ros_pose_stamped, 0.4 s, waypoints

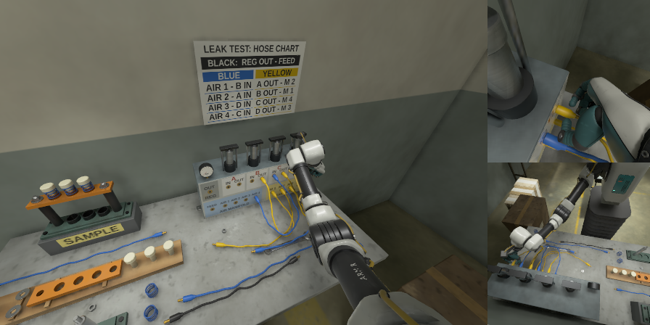R 597 -562 986, 41 12 -90, -1 -99 -13, 13, tips 17 28 106, 17 66 108, 7 44 74, -10 40 66, -22 39 59. Base. Head -22 33. Camera 84 -39 1499, 76 -31 -56, -38 -93 0
pose: {position: {x: 0.5973, y: -0.5623, z: 0.9864}, orientation: {x: -0.975, y: 0.018, z: -0.210, w: 0.063}}
gripper: {position: 0.0125}
thumb: {thumb_x: 0.0170, thumb_y: 0.0275, thumb_z: 0.1061}
index: {index_x: 0.0173, index_y: 0.0663, index_z: 0.1077}
middle: {middle_x: 0.0065, middle_y: 0.0438, middle_z: 0.0741}
ring: {ring_x: -0.0101, ring_y: 0.0404, ring_z: 0.0656}
little: {little_x: -0.0219, little_y: 0.0394, little_z: 0.0593}
base: {forward: 0.0000, left: 0.0000, turn_left: 0.000}
head: {pan: -0.385, tilt: 0.578}

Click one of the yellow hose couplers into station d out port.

pose: {position: {x: 0.5833, y: -0.5610, z: 1.0117}, orientation: {x: -0.976, y: 0.018, z: -0.210, w: 0.062}}
gripper: {position: 0.0176}
thumb: {thumb_x: 0.0168, thumb_y: 0.0231, thumb_z: 0.1067}
index: {index_x: 0.0173, index_y: 0.0703, index_z: 0.1077}
middle: {middle_x: 0.0065, middle_y: 0.0439, middle_z: 0.0744}
ring: {ring_x: -0.0102, ring_y: 0.0404, ring_z: 0.0657}
little: {little_x: -0.0216, little_y: 0.0394, little_z: 0.0594}
base: {forward: 0.0000, left: 0.0001, turn_left: 0.000}
